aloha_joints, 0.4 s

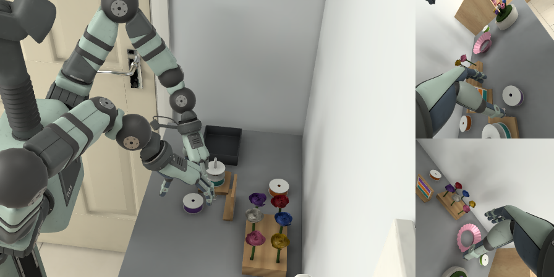R joints 161 27 65 124 66 -19 5, 410 -104 306, 0 0 -100, 100 0 0, 81, tips 13 -10 103, 18 89 104, 3 90 105, -11 90 102. L joints 154 15 -3 129 -23 -10 -66, 410 143 128, 0 1 -100, -47 88 1, 74, tips 12 4 105, 20 -82 106, 5 -82 105, -8 -34 55. Torso joints 692. Base. Camera 483 -871 1112, -3 76 -65, 100 4 1
[2.685, 0.259, -0.052, 2.252, -0.406, -0.183, -1.152, 0.92, 0.012, 0.004, 0.105, 0.020, -0.082, 0.106, 0.005, -0.082, 0.105, -0.008, -0.034, 0.055, 2.804, 0.473, 1.127, 2.170, 1.150, -0.340, 0.080, 1.00, 0.013, -0.010, 0.103, 0.018, 0.089, 0.104, 0.003, 0.090, 0.105, -0.011, 0.090, 0.102, 0.692, 0.000, 0.000, 0.000]

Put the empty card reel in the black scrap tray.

[2.658, 0.373, -0.178, 2.012, -0.438, -0.435, -1.223, 0.92, 0.012, 0.004, 0.105, 0.020, -0.082, 0.106, 0.005, -0.082, 0.105, -0.008, -0.034, 0.055, 2.803, 0.474, 1.126, 2.171, 1.150, -0.340, 0.080, 1.00, 0.013, -0.010, 0.103, 0.018, 0.089, 0.104, 0.003, 0.090, 0.105, -0.011, 0.090, 0.102, 0.692, 0.000, 0.000, 0.000]
